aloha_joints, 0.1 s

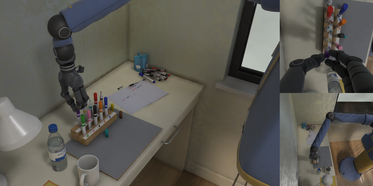R joints 92 17 -118 76 -67 10 -26, 856 -83 179, -7 -3 -100, -100 6 7, 2, tips 0 -15 176, 15 15 179, -15 6 176. Torso joints 867. Base. Camera 151 670 922, 39 -74 -56, -87 -48 3
[1.601, 0.289, -2.056, 1.326, -1.176, 0.178, -0.461, 0.02, 0.000, -0.015, 0.176, 0.015, 0.015, 0.179, -0.015, 0.006, 0.176, 0.867, 0.000, 0.000, 0.000]

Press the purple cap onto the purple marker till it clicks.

[1.600, 0.290, -2.056, 1.329, -1.174, 0.175, -0.461, 0.01, 0.000, -0.015, 0.176, 0.015, 0.014, 0.178, -0.015, 0.006, 0.176, 0.867, 0.000, 0.000, 0.000]
